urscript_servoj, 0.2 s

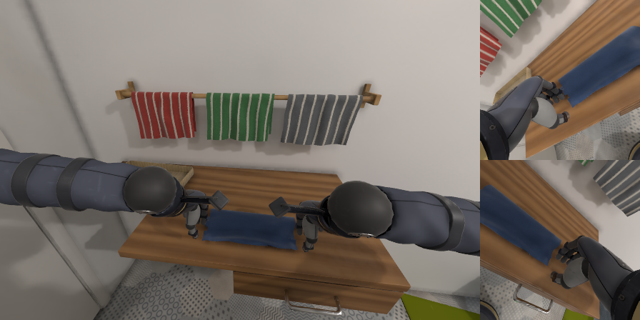R joints 94 44 -79 134 64 -97 86, 442 -120 861, 0 1 -100, 100 -1 0, 28, tips 15 25 124, 21 69 125, 4 69 125, -12 69 122, -28 70 109. L joints 125 48 -113 133 -108 71 -94, 453 143 862, 0 0 -100, -100 5 0, 28, tips 15 -25 124, 21 -68 125, 4 -68 125, -13 -68 121, -28 -71 109. Torso joints 487. Base. Head 5 28. Camera 141 8 1227, 88 8 -47, 9 -100 0
servoj([1.6438, 0.7752, -1.3817, 2.3315, 1.1241, -1.6848, 1.5072]) # right
rq_move(180) # right
set_thumb([0.015, 0.025, 0.124]) # right
set_index([0.021, 0.069, 0.125]) # right
set_middle([0.004, 0.069, 0.125]) # right
set_ring([-0.012, 0.069, 0.122]) # right
set_little([-0.028, 0.070, 0.109]) # right
servoj([2.1864, 0.8333, -1.9804, 2.3154, -1.8876, 1.2408, -1.6478]) # left
rq_move(180) # left
set_thumb([0.015, -0.025, 0.124]) # left
set_index([0.021, -0.068, 0.125]) # left
set_middle([0.004, -0.068, 0.125]) # left
set_ring([-0.013, -0.068, 0.121]) # left
set_little([-0.028, -0.071, 0.109]) # left
set_torso([0.487])
set_base([0.000, 0.000, 0.0000])
set_head([0.0880, 0.4894])

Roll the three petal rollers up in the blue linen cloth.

servoj([1.6530, 0.7974, -1.3680, 2.3270, 1.1434, -1.6821, 1.4810]) # right
set_thumb([0.015, 0.026, 0.124]) # right
set_little([-0.027, 0.071, 0.109]) # right
servoj([2.2002, 0.8536, -1.9750, 2.3082, -1.8652, 1.2436, -1.6810]) # left
set_index([0.021, -0.069, 0.125]) # left
set_middle([0.004, -0.069, 0.125]) # left
set_ring([-0.013, -0.069, 0.121]) # left
